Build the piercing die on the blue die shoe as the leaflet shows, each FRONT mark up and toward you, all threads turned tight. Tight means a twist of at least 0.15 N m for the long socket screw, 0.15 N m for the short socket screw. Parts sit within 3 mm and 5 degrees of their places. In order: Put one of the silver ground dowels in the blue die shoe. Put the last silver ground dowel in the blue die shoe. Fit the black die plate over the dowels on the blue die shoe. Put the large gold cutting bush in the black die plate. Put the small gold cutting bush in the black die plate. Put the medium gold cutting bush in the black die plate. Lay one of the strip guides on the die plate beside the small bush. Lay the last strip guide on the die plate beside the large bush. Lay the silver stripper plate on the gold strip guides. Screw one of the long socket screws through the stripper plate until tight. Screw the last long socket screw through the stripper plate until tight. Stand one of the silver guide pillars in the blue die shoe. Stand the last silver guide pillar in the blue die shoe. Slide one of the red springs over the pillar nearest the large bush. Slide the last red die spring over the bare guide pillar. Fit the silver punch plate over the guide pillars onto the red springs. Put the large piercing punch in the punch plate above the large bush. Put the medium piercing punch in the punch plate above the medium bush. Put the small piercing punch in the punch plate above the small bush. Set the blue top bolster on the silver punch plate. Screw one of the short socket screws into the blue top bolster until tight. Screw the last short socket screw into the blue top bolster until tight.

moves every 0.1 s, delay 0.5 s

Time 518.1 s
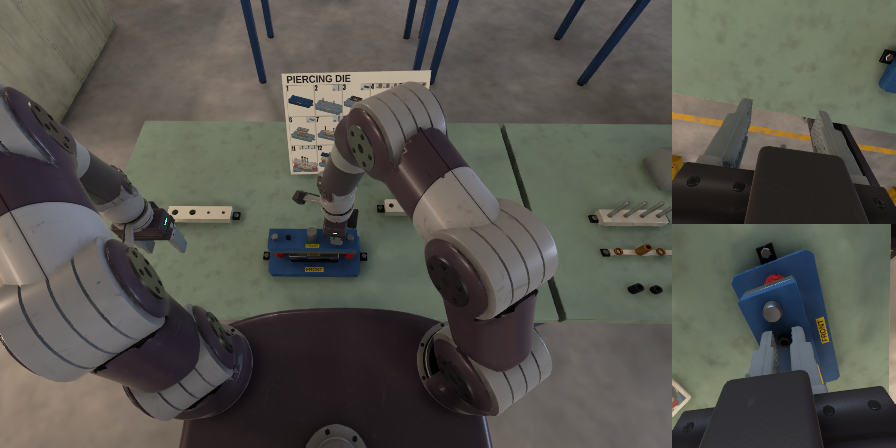C561 R503688343501600499484499401017e518569316 L405673330500600500600500501063e427557299 E499561

hold
R502488499
R505477499500497500500
R519471497500488500500
R534470495500478500500
R546474494500472500500
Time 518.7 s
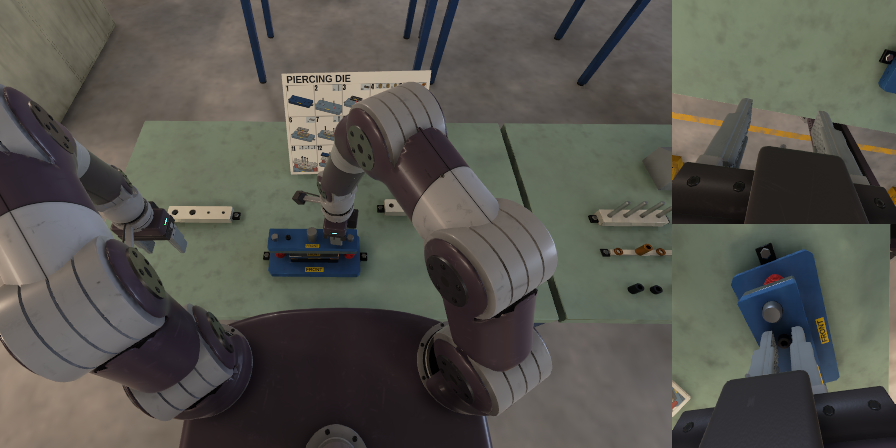C561 R503689343501600499484499401017e518569316 L405673330500600500600500501063e427557299 E499561

R554481493500470500540
R556486492499471499540
R557489493499471499532
R558492493500470499500
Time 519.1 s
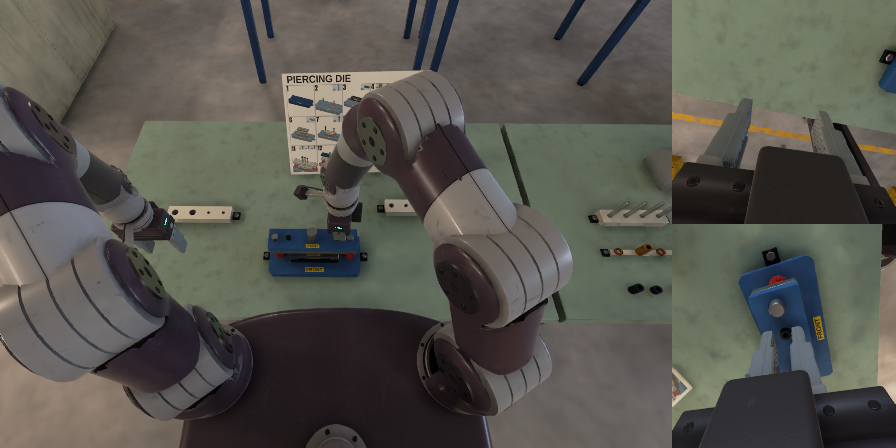C561 R507680342501600499492499400017e522562313 L406673330500600500600500501063e427557299 E499561

R559494492500471499500
R560496491500471498500
R559498491500471498500
R559499492500470498500
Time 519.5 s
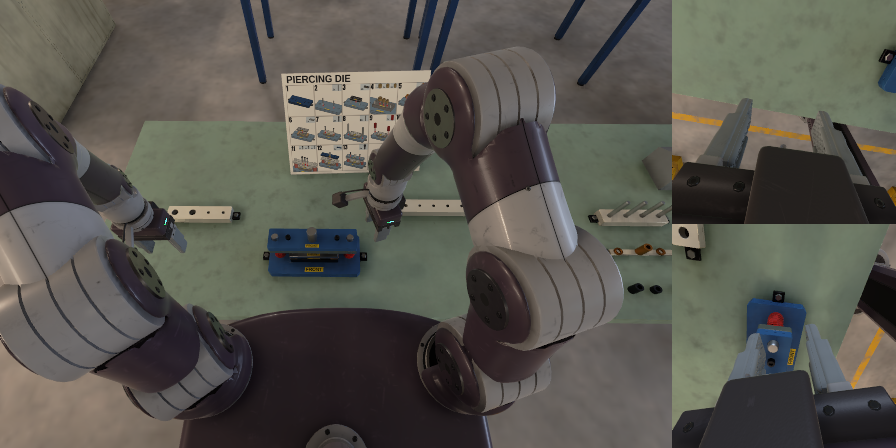C561 R528671340500600499535500406057e536553308 L405673330500600500600500501063e427557299 E499561

R559500492500469498500
R557503492500469498500
R555506492500469498500
R545508493499474499500
